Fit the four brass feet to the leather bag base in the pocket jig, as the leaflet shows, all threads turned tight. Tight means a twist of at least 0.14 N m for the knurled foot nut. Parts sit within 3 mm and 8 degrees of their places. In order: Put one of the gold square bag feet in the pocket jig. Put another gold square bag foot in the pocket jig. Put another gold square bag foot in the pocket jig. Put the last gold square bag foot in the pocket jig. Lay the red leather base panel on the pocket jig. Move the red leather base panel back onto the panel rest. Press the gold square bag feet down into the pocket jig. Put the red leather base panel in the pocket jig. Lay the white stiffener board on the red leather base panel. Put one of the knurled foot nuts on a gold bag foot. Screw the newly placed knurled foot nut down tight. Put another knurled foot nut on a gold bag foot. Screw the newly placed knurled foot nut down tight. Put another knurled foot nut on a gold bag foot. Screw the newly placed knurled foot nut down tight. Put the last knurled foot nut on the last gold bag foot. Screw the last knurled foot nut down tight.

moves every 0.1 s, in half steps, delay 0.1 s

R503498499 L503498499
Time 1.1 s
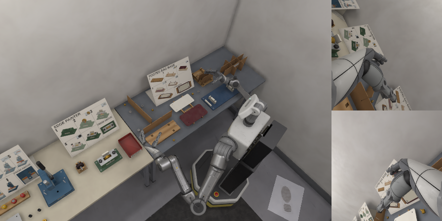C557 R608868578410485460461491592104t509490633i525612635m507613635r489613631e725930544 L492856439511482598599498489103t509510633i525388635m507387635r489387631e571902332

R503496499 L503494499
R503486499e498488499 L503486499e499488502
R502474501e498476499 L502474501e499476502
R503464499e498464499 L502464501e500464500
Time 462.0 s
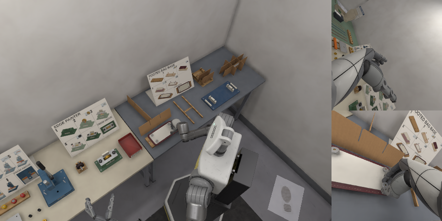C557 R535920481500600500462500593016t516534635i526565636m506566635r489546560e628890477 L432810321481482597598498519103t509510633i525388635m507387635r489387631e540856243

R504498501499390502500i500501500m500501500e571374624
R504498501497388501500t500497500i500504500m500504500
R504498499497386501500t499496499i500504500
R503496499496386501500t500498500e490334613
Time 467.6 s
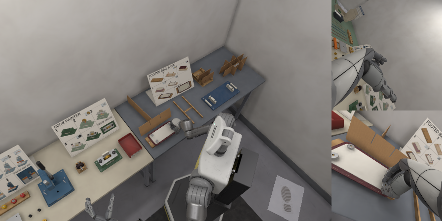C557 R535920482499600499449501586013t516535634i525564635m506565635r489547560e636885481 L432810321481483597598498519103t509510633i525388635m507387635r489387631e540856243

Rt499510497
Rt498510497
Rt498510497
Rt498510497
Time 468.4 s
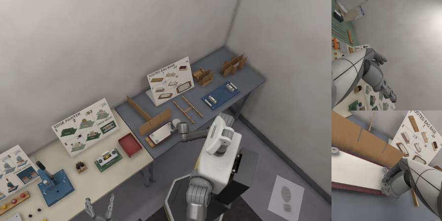C557 R535920482500600500467500595013t516535634i525564635m506565635r489547560e628893471 L432810321481482597598498519103t509510633i525388635m507387635r489387631e540856243

Rt498510497
Rt498510497
Rt498510497
R502498501500502500500t499505498i500497499m500498499
R502498501500506500500t500501500i500500501m500499500
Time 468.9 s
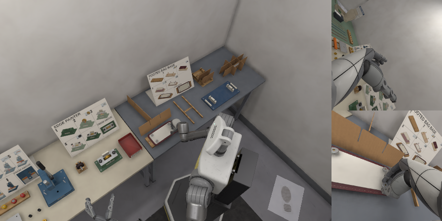C557 R535920482500600500467500594013t516535634i525564635m506565635r489547560e628893471 L433810321481482597598498519103t509510633i525388635m507387635r489387631e540856243

R502498501500482500500t500499500i500501500m500501500e514484526
R501498503500436500500m500501500
R503498503500400500500t500499500i500501499m500502500e577400618
R506498500500388500500i500502500
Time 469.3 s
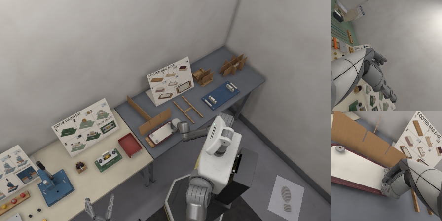C557 R535920482500600500450500587017t516533634i526565635m506566635r489547560e632888477 L432810321481482597598498519103t509510633i525388635m507387635r489387631e540856243

R504498499497386501500t500498500i500504500m500504500e548354634
R503498499497386501500t500498499m500503500
R503498499496386501500t500499500i500503500r500499501
R503498497496386501500i500503500m500501500r500498505
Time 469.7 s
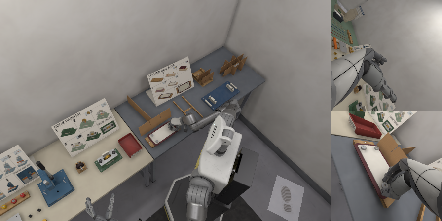C557 R535920482501600502403501522022t515531634i526568635m506569635r489547560e642860504 L433809321481483597598498519103t509510633i525388635m507387635r489387631e540856243

R506496502496394501500r500499506
R504494506496408501500m500501500r500499506e410366570
R504496508496418501500r500499505e409400547
R503496503496420499500t500499500r500498504
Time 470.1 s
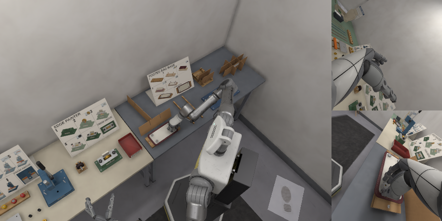C557 R535920482500600502414501448024t515531634i526571635m506570635r489545566e628830524 L432810321481483597598498519103t509510633i525388635m507387635r489387631e540856243

R504496501498420499500r500499503e407446523
R503494499498418499500
R503496497497406497500
R501496496499394497500m501500500
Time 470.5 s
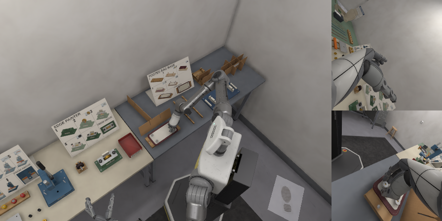C557 R536920482499600502457501410025t515530634i526571635m506571635r489543571e611819530 L432810321481483597598498519103t509510633i525388635m507387635r489387631e540856243

R499496496499388497500
R501498498499386496500
R501500498501386496500e398528483
R501500498501386496500
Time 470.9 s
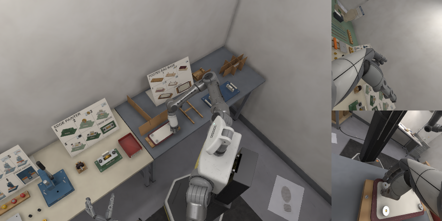C557 R536920482498600500534500406025t515530634i526571635m507571635r489544571e594825529 L433810321481483597598498519103t509510633i525388635m507387635r489387631e540856243

R503498499503386497500
R503498499503390499500
R500498500503428499500
R502498501501470498500
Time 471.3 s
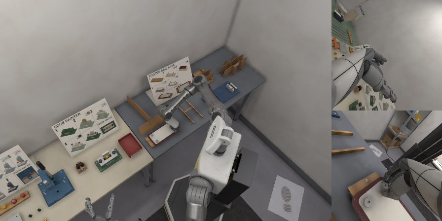C557 R536920482499600499592501461025t515530634i526571635m507571635r489544571e577829526 L432810321481482597598498519103t509510633i525388635m507387635r489387631e540856243

R502500501501494498500
hold
Rt500501500i500499500m500499500
R503498499t501505500i500496500m500496500
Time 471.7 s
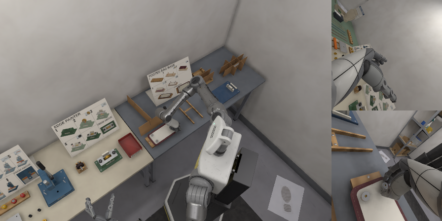C557 R535920482500600500596500473025t515530634i526571635m507571635r489544571e575830525 L433810321481482597598498519103t509510633i525388635m507387635r489387631e540856242

Rm500495500
Rt501504500i500496500m500495500
Rt500499500i500496500m500495500
Ri500496500m499500500
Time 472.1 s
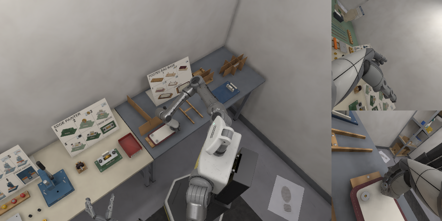C557 R535920482500600500596500473017t516533634i526567635m507566635r489544571e574829525 L433810321481482597598498519103t509510633i525388635m507387635r489387631e540856242

Ri500495500
Ri500495500
Rt500503500i500499500m500498500
Rt501507499i499498499m500496499r500500498
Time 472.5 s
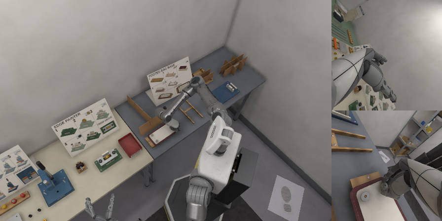C557 R536920482500600500596500473017t515532634i526563636m506566635r489544571e575830525 L433810321481482597598498519103t509510633i525388635m507387635r489387631e540856242

R502500501500504500500r500500497
R502500501500540500500t501507499i499496499m500496499r500500497
R502500501500584500500t500507498r500500497
R504500501499606502500t500508497i499495498m500495498r500500497e569484520
R504500501499612502500t500509497i499494498r500500497
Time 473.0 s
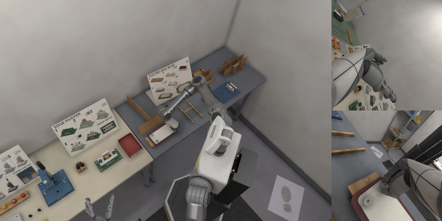C557 R535920482500600500589500454014t516534635i526563636m506565636r489544568e580829526 L432810321481482597598498519103t509510633i525388635m507387635r489387631e540855242

R504498501499614502500t500510497m500495498r500501497
R502498501497614501500t500511497m500494498r500501497e590472515
R502500501497612501500t500511497r500501497
R501500503499610502500t500511497
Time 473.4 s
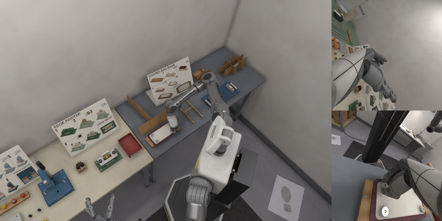C557 R536920482501600501518501402013t516534634i526562635m507564635r489544563e597824530 L433810321481482597598498519103t509510633i525388635m507387635r489387631e540855242

R503500503501602503500t500511498i498494498r500501498
R504500501499590504500t500510497
R502500501499582504500t500510497r499502499e585522487
R503500499499580504500t500510497
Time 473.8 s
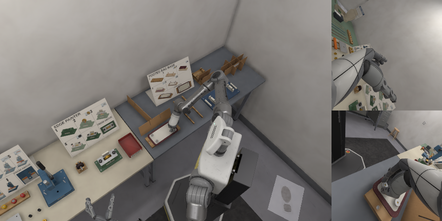C557 R536920482502600501447502415013t516535634i526563636m507564636r489546561e613819529 L433810321481482597598498519103t509510633i525388635m507387635r489387631e540856242

R503500497501582504500t500510497
R503500497501588504500t500510497
R501500498501600503500t500510497e611654408
R502500501503610503500t500511497
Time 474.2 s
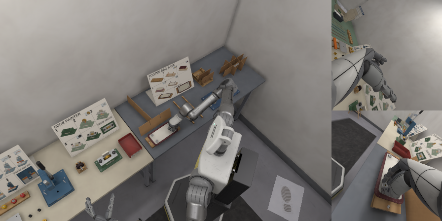C557 R535920481501600499408501460013t516534634i526563636m507564635r488547560e633835521 L433809321481483597598498519103t509510633i525388635m507387635r489387631e540855242

R504498501503616503500t500512497i499495498e559676362
R502498501504616501500t500512497
R500500500504614501500t500511497i499494498
R500500500502614501500t500511497e443636355
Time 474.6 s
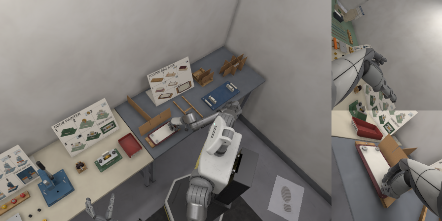C557 R535920482500600499408501539013t516534634i526563635m507564636r488547560e644870495 L433809321481483597598498519103t509510633i525388635m507387635r489387631e540856242

R502498501503612499500t500511497
R503498499503592497500t500511497
R501498496503550499500t500511497
Rt500511497
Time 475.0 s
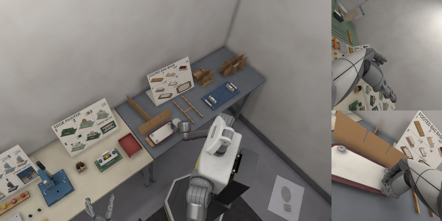C557 R536920482499600499462500592013t516534634i526562635m507564635r488547560e630894467 L432810321481483597598498519103t509510633i525388635m507387635r489387631e540856243

Rt499509497i499496498
R504498501501500498500t499508498i499496499m500496498
Rt499507498
Rt499507498
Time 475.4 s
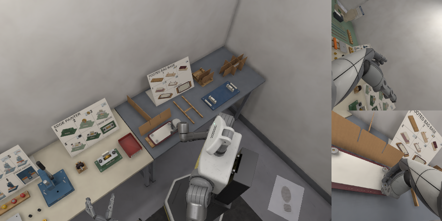C557 R536920482500600500468500595013t516534634i526563635m507564636r488547560e628895465 L433809321481482597598498519103t509510633i525388635m507387635r489387631e540856243

R502498501500502500500t499504499i499498499m500497499
R502498501500504500500t500501500i500500499m500499500
R502498501500484500500t500499500i500501500m500501500e513488524
R502498501500440500500i500501500
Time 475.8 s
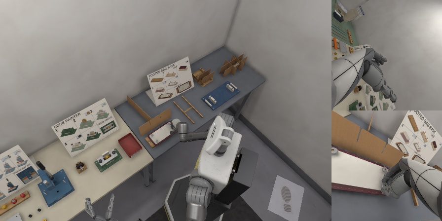C557 R535920482500600500469500595014t516534634i526563636m507564636r488547560e627896464 L432810321481482597598498519103t509510633i525388635m507387635r489387631e540856243

R504498501500404500500t500499500i500501500m500501500e582412618
R504498501499390502500i500501500m500501500
R504498501497386501500t499496500i500504500m500504500
R503498499496386501500i500506500m500506500r500498505e528346643
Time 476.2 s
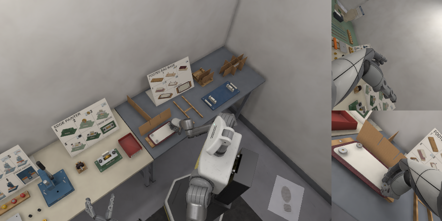C557 R535920482501600502421500562018t515532635i526565636m507566636r488547560e641880485 L433809321481482597598498519103t509510633i525388635m507387635r489387631e540856243

R503498499495386502500t500497500i499506500r501497507
R503498499495386502500t500501500i499503500r501497507
R504496501496392501500r500499505
R503494503496406501500r500500504
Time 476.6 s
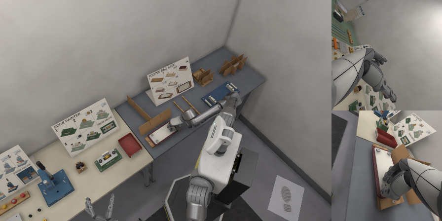C557 R535920481501600502400501493027t515528634i526571636m507571636r489544566e640848513 L433810321481482597598498519103t509510633i525388635m507387635r489387631e540856243

R502496505496416501500r500500503
R502496505496420499500
R502496505498422499500
R502494501498420499500
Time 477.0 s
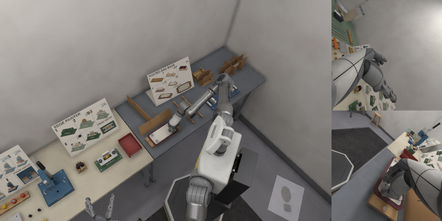C557 R536920482500600501432501426026t515530635i525571635m507572636r489544571e619821528 L433810321481483597598498519103t509510633i525388635m507387635r489387631e540856243

R503494499499408497500
R501494496497396497500
R499496496497388497500
R499498497499386497500
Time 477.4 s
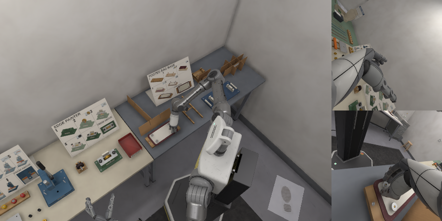C557 R536920482499600501491501400026t515530635i525571635m507572636r489544571e603819530 L433809321481483597598498519103t509510633i525388635m507387635r489387631e540856243

R499500497501386496500
R501500498503386497500
R501498498503386499500e409520476
R501498498503388499500
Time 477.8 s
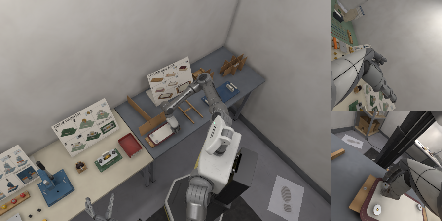C557 R536920482499600500568501426026t515530635i525571635m507572636r489544571e585826528 L432810321481483597598498519103t509510633i525388635m507387635r489387631e540856243

R499496497503424497500
R501498498503468497500
R502500501501492498500
hold
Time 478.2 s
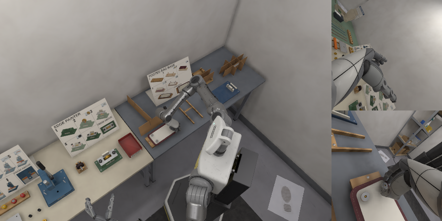C557 R536920482500600500596500472026t515530635i525571635m507572636r489544571e574828525 L432810321481482597598498519103t509510633i525388635m507387635r489387631e540855242

hold
Rt500502500i500499500m500498500
Rt501505500i500495500m500494500
Rt501506500i500495500
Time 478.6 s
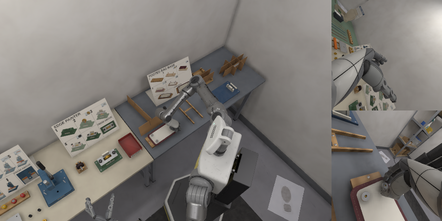C557 R536920482500600500596500473024t515531635i525571635m507571636r489544571e574828525 L433810321481483597598498519103t509510633i525388635m507387635r489387631e540855242

Rt501505500i500495500m500494500
Rt500500499i500495500
Rt500500499i500495500m500499499
Ri500494500
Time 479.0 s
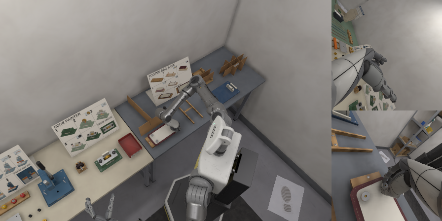C557 R536920482500600500596500473016t516533635i526564636m507566637r489544571e573828525 L433810321481482597598498519103t509510633i525388635m507387635r489387631e540855242

Rt501505499i500499499m500496498
Rt501510498i499498498m500494498r500500498
Rt501510498i499498498m500494498r500500497
R502498501500504500500t501509498i499497499r500500497
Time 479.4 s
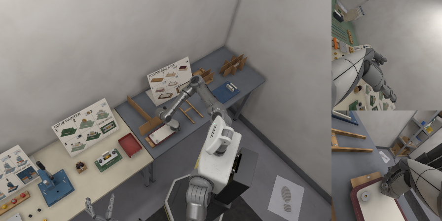C557 R536920482500600500596500473015t516534634i526563635m507565636r489544571e574828525 L433810321481483597598498519103t509510633i525388635m507387635r489387631e540855242

R503498499500538500500t501508498r500500497
R503498499499580502500t501508498i499496499r500500497
R504500501499604502500t501509498m500494498r500500497
R504498501499612502500t501510498i499495499m500493498r500501497e577478521
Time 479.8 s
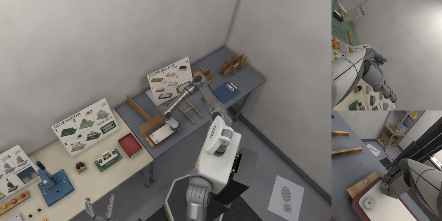C557 R535920482500600500585500447014t516534634i526563635m507565636r489544567e579828526 L432810321481482597598498519103t509510633i525388635m507387635r489387631e540855242

R504498501499614502500t501511497r500501497
R502498501497612501500t501512496i499495498m499492497r500501497
R502500501497612501500t501511497r500501497
R502500501499612502500t501511497e585468506
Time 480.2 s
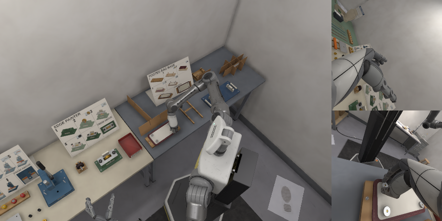C557 R536920482501600501520501402013t516535634i526563636m507565636r489545563e596823530 L433809321481482597598498519103t509510633i525388635m507387635r489387631e540855242

R504500501499602502500t501511497i499494498m500493497r500501499
R504500501499590504500t501511497r500501499
R503500499499582504500t501510497e584520489
R503498497499578504500t501510497
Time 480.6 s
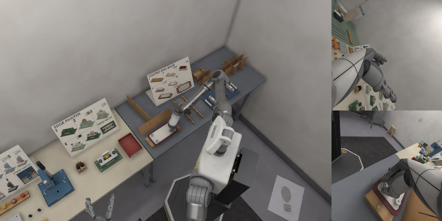C557 R535920482501600501442501419013t516536634i526564635m507565636r489546560e611818530 L433810321481482597598498519103t509510633i525388635m507387635r489387631e540855242

R503500497499578504500t501511497
R501500496501584504500t501511497e610612445
R501500496501598503500t501511497
R503498499503608503500t501512497
